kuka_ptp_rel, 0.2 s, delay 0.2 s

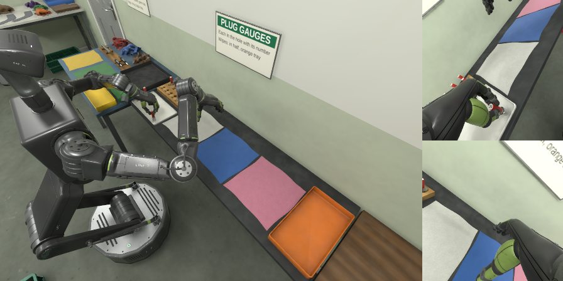R joints 70 40 -46 102 -130 97 -138, 555 -213 178, 0 0 -100, 100 0 0, 96, tips 15 -12 123, 21 106 124, 4 106 125, -13 107 122, -28 104 102. L joints 57 45 -60 132 47 -84 48, 405 99 68, 0 0 -100, -89 46 0, 6, tips 16 -35 124, 23 -53 125, 6 -57 126, -10 -40 61, -21 -40 55. Torso joints 338. Base. Camera 123 -766 794, 41 51 -75, 77 -64 -1

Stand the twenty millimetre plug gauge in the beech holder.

L: PTP_REL {A1 1.17, A2 -0.28, A3 0.76, A4 0.27, A5 1.46, A6 -1.21, A7 0.17}
L: GRIP(0.0)
L: SET_ring({ring_x 0.1, ring_y -0.5, ring_z -2.0})
L: SET_little({little_x 0.1, little_y 0.2, little_z -1.3})
